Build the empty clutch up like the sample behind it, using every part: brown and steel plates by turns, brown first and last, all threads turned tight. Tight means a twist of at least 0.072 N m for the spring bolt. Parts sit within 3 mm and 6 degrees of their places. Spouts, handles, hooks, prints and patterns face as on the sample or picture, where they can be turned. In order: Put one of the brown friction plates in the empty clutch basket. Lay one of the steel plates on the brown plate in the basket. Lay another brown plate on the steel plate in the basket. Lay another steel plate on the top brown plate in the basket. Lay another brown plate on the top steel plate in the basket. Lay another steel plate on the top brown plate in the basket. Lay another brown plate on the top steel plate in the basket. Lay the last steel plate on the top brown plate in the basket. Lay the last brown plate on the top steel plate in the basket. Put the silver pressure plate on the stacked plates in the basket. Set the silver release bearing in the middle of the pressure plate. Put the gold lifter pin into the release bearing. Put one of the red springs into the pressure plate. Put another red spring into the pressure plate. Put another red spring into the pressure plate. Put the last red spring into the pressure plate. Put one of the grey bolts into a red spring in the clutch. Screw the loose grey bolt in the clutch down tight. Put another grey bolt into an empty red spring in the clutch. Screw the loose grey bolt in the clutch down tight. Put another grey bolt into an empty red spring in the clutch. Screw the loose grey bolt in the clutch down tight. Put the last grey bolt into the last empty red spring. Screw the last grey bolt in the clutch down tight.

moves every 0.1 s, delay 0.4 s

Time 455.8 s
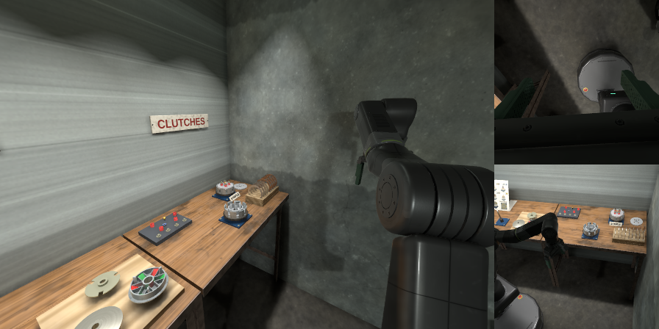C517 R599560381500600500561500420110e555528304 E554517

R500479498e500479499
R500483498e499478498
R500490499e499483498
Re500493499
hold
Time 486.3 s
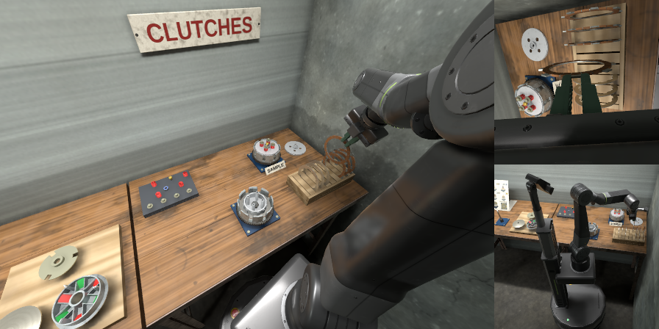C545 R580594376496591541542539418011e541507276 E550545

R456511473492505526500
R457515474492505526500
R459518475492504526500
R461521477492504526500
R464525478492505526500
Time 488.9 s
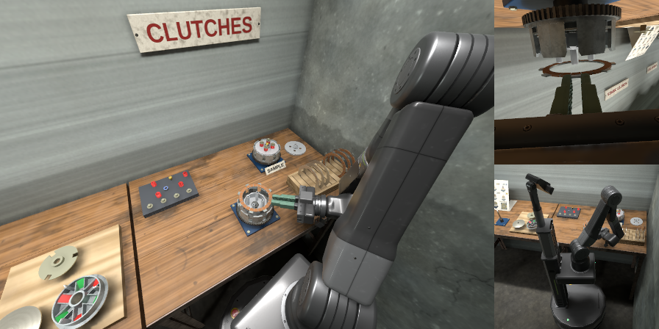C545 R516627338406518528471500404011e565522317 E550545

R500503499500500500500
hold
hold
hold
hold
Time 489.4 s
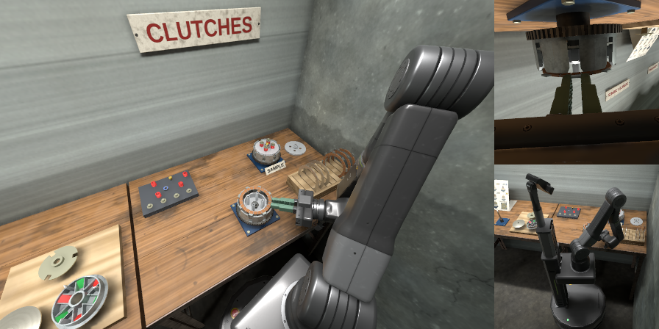C545 R516632338406517529470501405011e569528324 E550545

hold
hold
R501493500500500499500
R502487501500499496540
R505485504501496490540
R509485508502494484540
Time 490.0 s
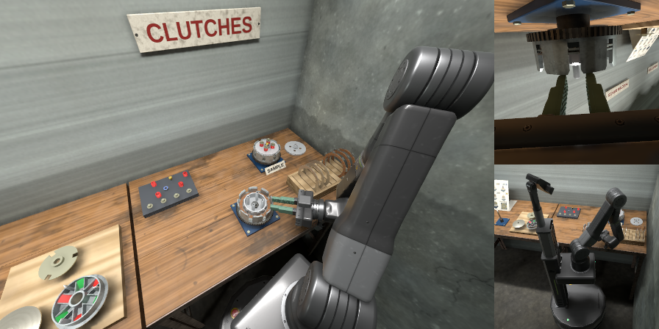C545 R516632338406517529471501404023e569528324 E550545

R513487510503492480540
R515490511503491477540
R517491513502491475537
R518491514502491475500
R518492514503491476500
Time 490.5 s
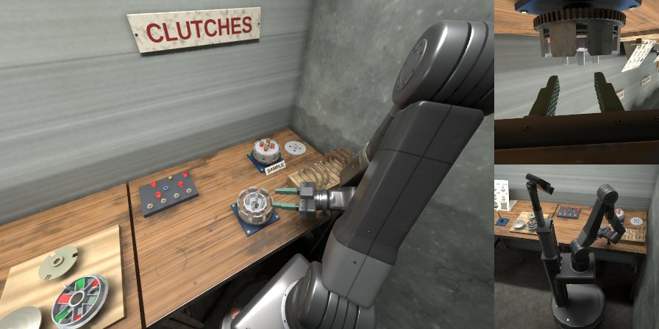C545 R518626341408530524476505403055e559517309 E550545

R519493514503491476500
R520494514503491475500
R520495515503491475500
R521497516503491476500
R522498517502492476500
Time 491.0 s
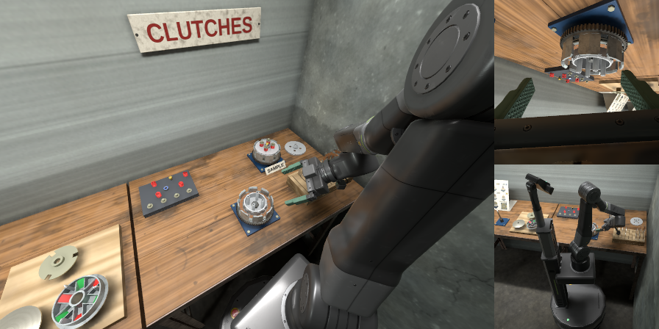C545 R528621348427567512499515401110e544508288 E550545

R523500517502491475500
R523501517503491475500
R523502518503491475500
R523502517503491476500
R520503515502493480500
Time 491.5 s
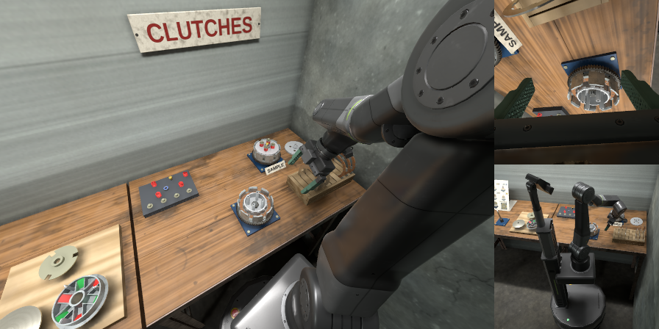C545 R539619357463593505523514404110e540507283 E550545

R516504511502494484500
R510505507501496490500
R505504502501498495500
hold
hold
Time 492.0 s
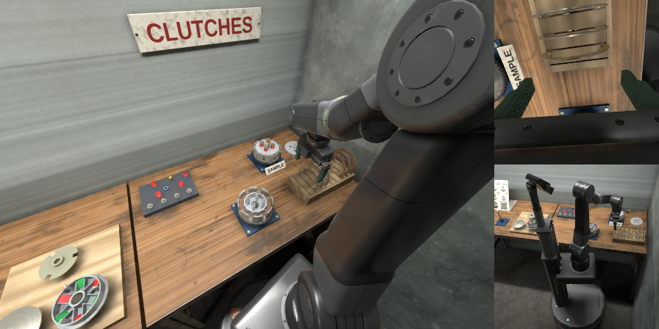C545 R551620366506600507542504409110e537508287 E550545

R501500499
hold
hold
hold
R500503499
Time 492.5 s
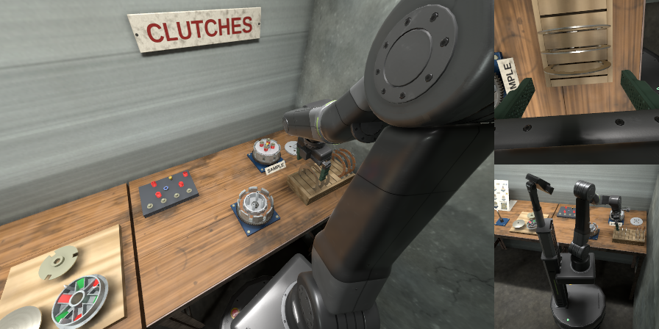C545 R554621368515598508546500411110e536509290 E550545

R500508499
R501515499499500500500
R501520499
R501521499
R501520499
R501518499
R500516499
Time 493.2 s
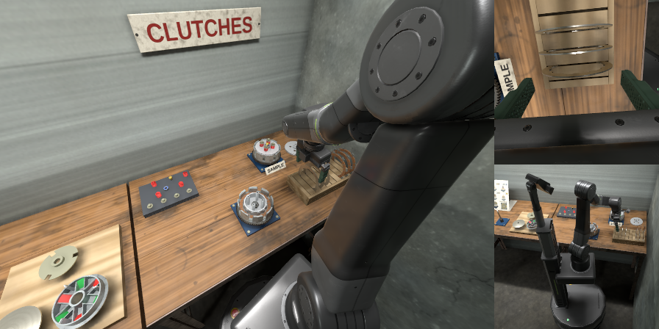C545 R554625368515599508546500411110e536509293 E550545

R500511499
R500507499
hold
hold
R500499499500500499460
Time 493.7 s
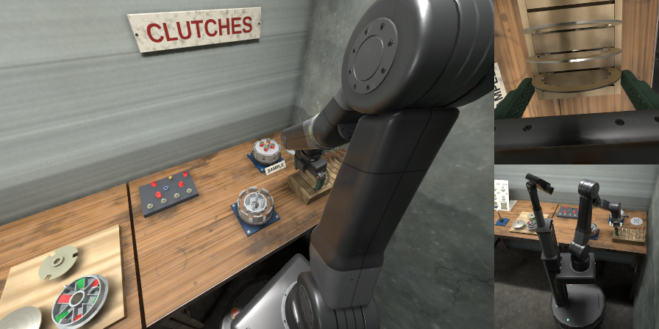C545 R554636368515599507546499411110e535512301 E550545

R500499499500500499460
R501500499500500500460
hold
R501500499500500500490
R500500499500500500490
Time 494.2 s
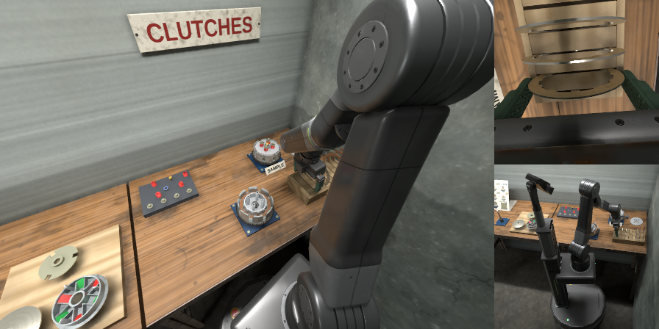C545 R554638368516598507546499411110e535512302 E550545

R500500499500500500490
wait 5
R501491499
R501481499
R500466499
R499455499500501501500
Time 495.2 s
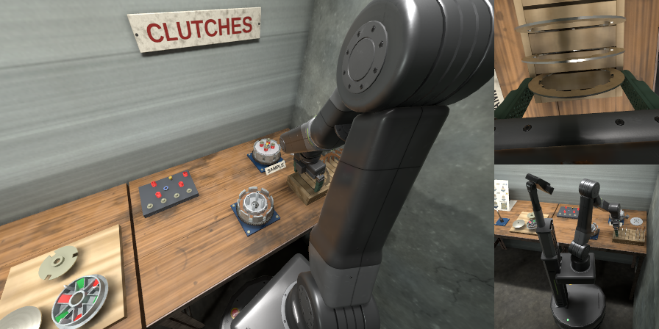C545 R554638368516598507546499411108e535512302 E550545

R494456496499502505500
R489466493498502509500
R482482490496503515500
R477495488495505519500
R473503486495506522500
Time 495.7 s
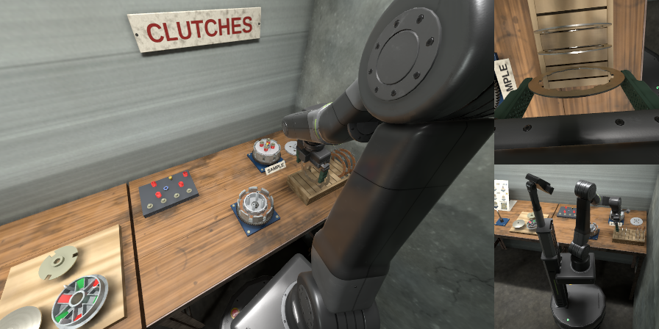C545 R554622368514599507545500411108e536509292 E550545

R471505484494506524500
R470506484494507524500
R470506485494507524500
R471506484494506525500
R472505485494506525500
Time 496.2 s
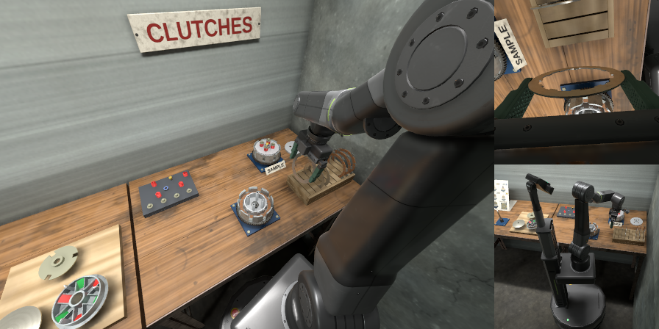C545 R542616362482598500536507407108e538508285 E550545

R472504485494507524500
R471504485494507524500
R472504485494506524500
R473504485494506524500
R473503485494506524500
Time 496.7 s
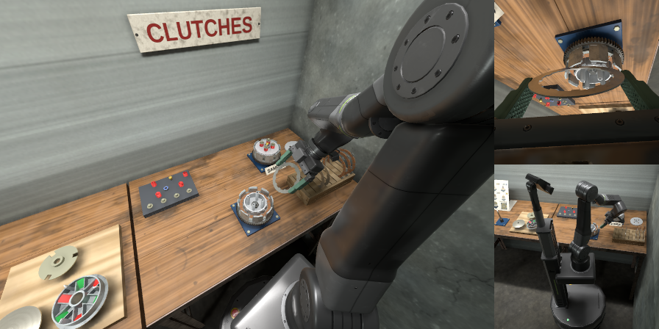C545 R525619354440580495521510403108e540509289 E550545

R474503486494506524500
R477504487495506523500
R480506488495506520500
R485509491496504515500
R490511494497502510500
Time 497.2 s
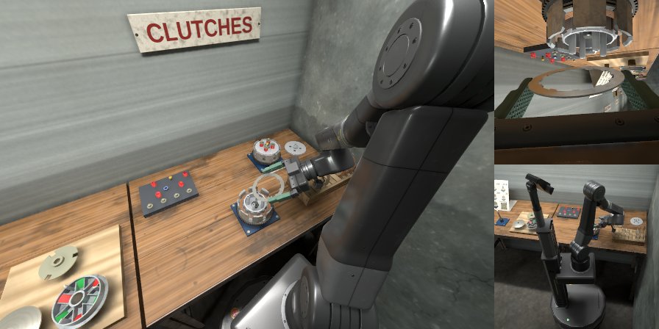C545 R510621347411546498505506400108e545512301 E550545

R495510496499501505500
R498507497
R500503498500500500500
hold
hold
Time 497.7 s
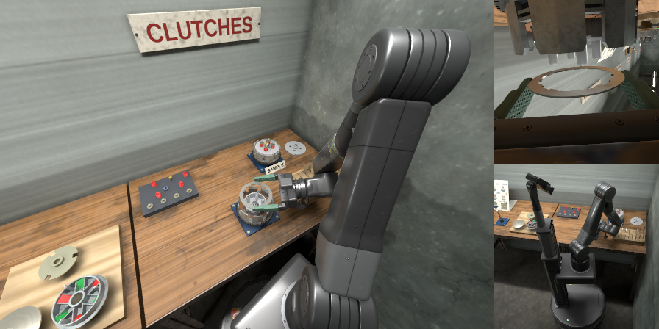C545 R501625343402518503497500400108e550521321 E550545

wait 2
R501503499
R501506499500500501500
R501509499500499501500
R501511498
R500509498
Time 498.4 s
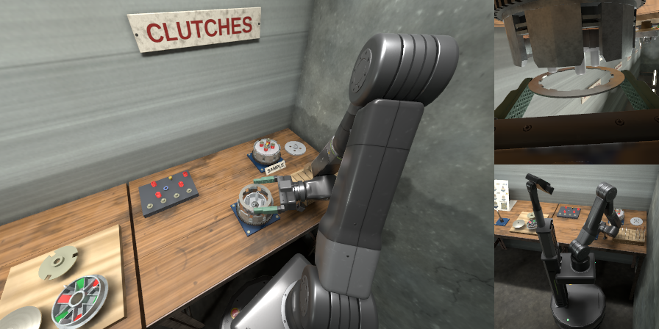C545 R501627343402518503496500400108e551523324 E550545

R500506499500500500510
hold
hold
hold
hold
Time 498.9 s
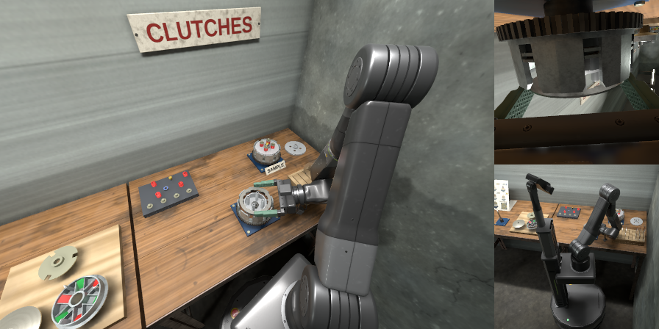C545 R501632342401517503497499400108e553528330 E550545

hold
R500490499
R501480499501500500460
R506469500502500498460
R512463503503500494460
R523469507505499489460
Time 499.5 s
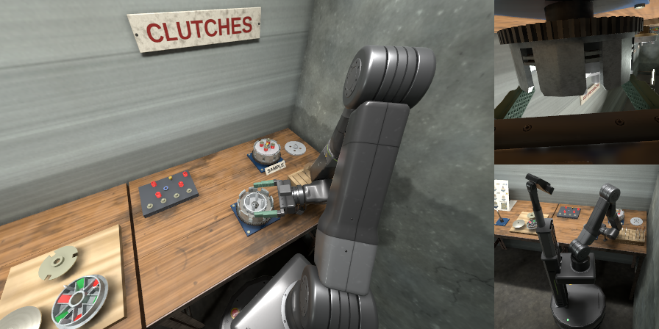C545 R501632342401517503497500400110e553528331 E550545

R533481512507499484460
R543492516510499480460
R548499518511499477460
R550501520511499475461
R551501520512498475500
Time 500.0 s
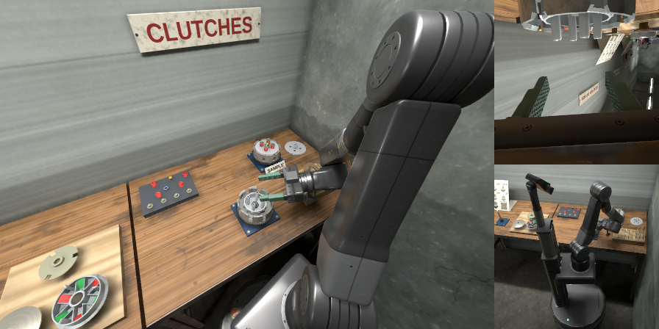C545 R507617344403526503498504400070e549515309 E550545

R551501520512498475500
R552501521511499475500
R553500521511499475500
R553500521512498475500
R553500521512498475500
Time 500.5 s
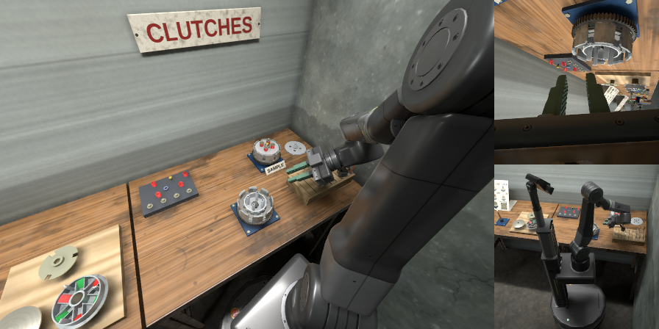C545 R533615354422562509507523403023e547510292 E550545

R553499521512499475500
R553498521512499475500
R551497520511498476500
R544499519509499479500
R535502516508499483500
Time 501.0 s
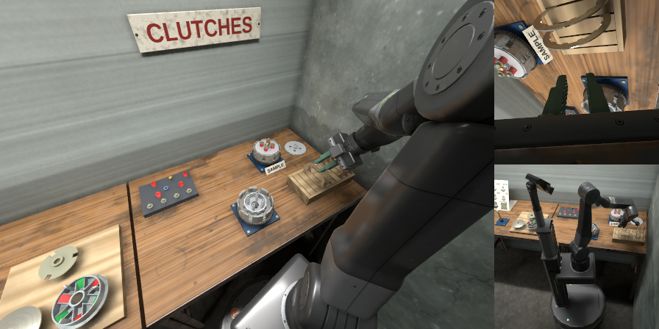C545 R561615365457587524523536409023e546508287 E550545

R521504510505499489500
R510504505502500494500
R503503502501500497500
hold
R500500499
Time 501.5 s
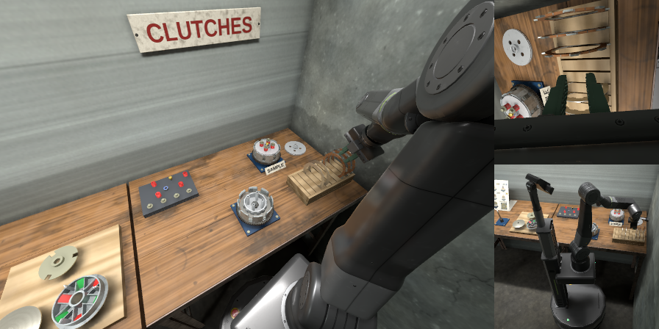C545 R586614375493591540540539417023e547509288 E550545

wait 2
R499502501
R498506502
R498510504
R497512505
R497512504
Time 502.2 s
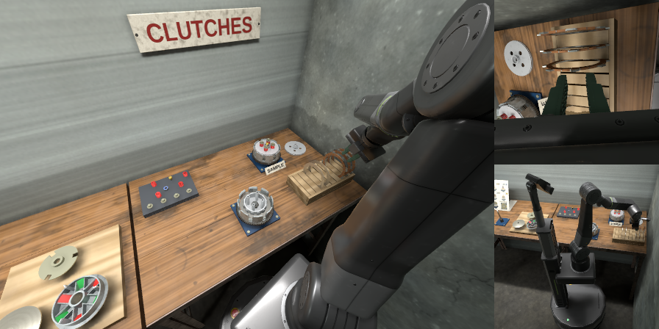C545 R589615377498591542542538418023e547509289 E550545

R498509502
R499505501
R499503501
hold
hold
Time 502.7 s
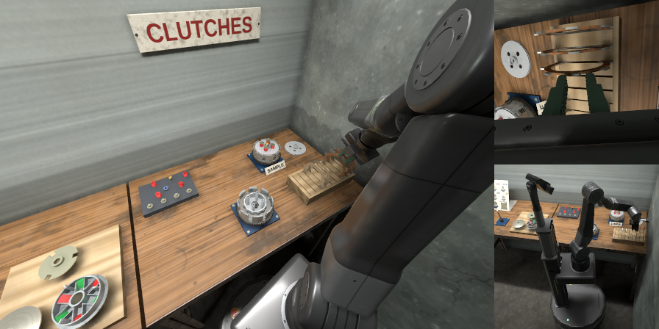C545 R588620379498591541542538418023e548510293 E550545

R500500499500500500477
hold
hold
R500499499
hold
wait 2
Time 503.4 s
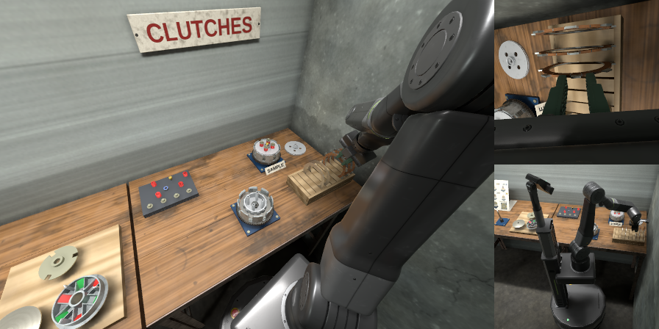C545 R588622380498591541542538418023e549510295 E550545

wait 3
R500499499
hold
hold
R500490499
R500478499
R500461499
R499448499
R498442497500500501500
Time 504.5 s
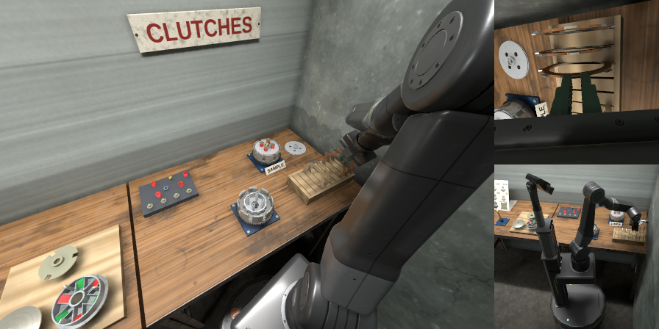C545 R588622380498591541542538418011e549510295 E550545

R494445495499500503500
R485458490497501508500
R474473485496503513500
R463488478495504519500
R455499473493504523500
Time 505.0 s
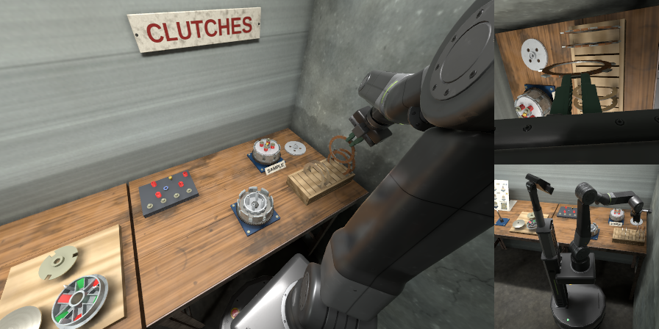C545 R587597379497591541542539418011e544508283 E550545

R453507471492504525500
R453510471492505526500
R454514472492505526500
R456517473492504526500
R458521474492505526500
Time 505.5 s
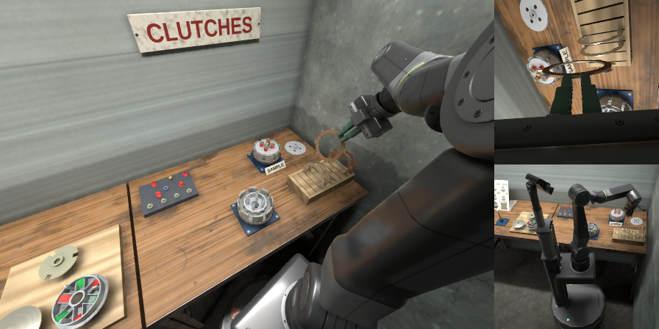C545 R569588369471590534524541412011e541506273 E550545

R460524476492505526500
R461528477492505525500
R463530478492505525500
R465532478492505526500
R466532479492505526500
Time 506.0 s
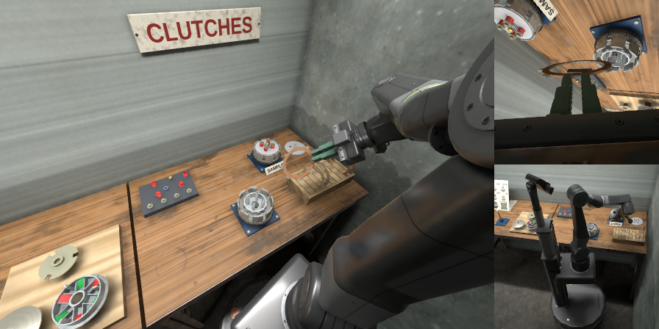C545 R545597355434571527497533406011e540506271 E550545

R468532481492505524500
R471531482493504521500
R478529486495503516500
R485525490496502511500
R492517494498501506500
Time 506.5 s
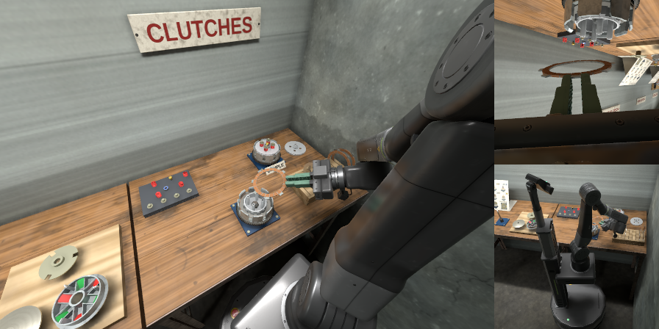C545 R525613344411536527477513404011e548509287 E550545

R497510497
R500505498500500500500
hold
hold
hold
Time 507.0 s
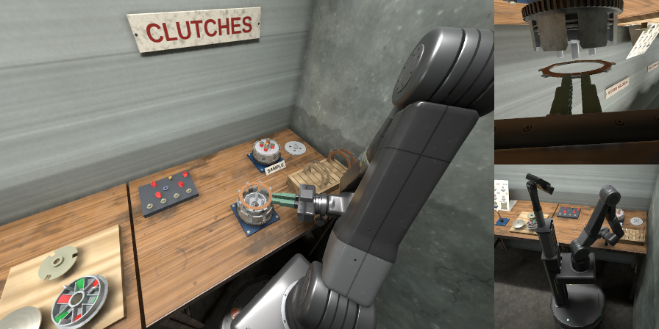C545 R516625338406517529471500404011e563521315 E550545

R500501499
R499503499
R499506500
R499509500499500500500
R500510499
R500508499
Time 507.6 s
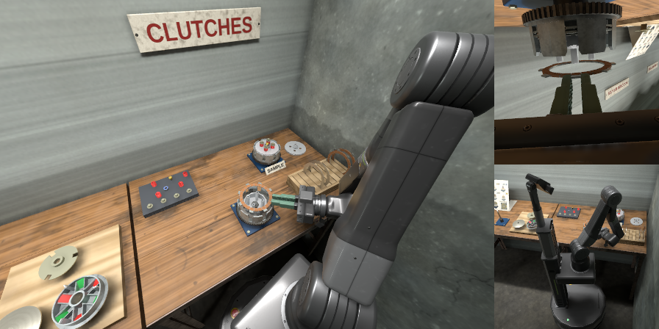C545 R516627338406517529471500404011e564522317 E550545

R500505499
R500503499500500500512
hold
hold
hold
